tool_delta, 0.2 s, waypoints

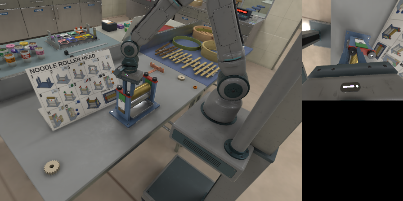R -43 525 693, 0 100 0, -91 0 40, 25. Base. Camera 717, 8 63 77, 99 -12 0

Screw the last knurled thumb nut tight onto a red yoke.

R500500500500500554492 B500500500
